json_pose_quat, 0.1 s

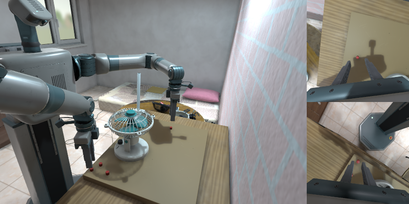R 390 -36 78, 0 0 -100, -58 82 0, 30. L 530 446 118, 0 0 -100, 51 -86 0, 56. Base. Camera 889 -386 611, -46 79 -41, 85 52 3
{"right": {"position": [0.390, -0.036, 0.078], "rotation": [0.000, -0.302, 0.953, 0.001], "gripper": 0.030}, "left": {"position": [0.530, 0.446, 0.118], "rotation": [0.000, 0.964, 0.267, -0.002], "gripper": 0.056}, "base": [0.000, 0.000, 0.000]}

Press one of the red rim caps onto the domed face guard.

{"right": {"position": [0.390, -0.037, 0.078]}, "left": {"position": [0.531, 0.448, 0.082], "rotation": [-0.001, 0.956, 0.292, 0.001]}}
